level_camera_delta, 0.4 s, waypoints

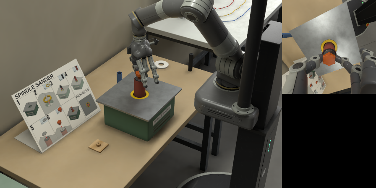R -4 1117 1853, 1 100 1, 51 0 -86, 30, tips 0 -27 175, 30 102 173, 0 26 177, -30 99 175. Base. Camera 2119, 0 56 83, 100 0 0

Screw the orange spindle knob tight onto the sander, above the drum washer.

R500500500500501500509t500495500i500498501m500505500r500499501 B500500500
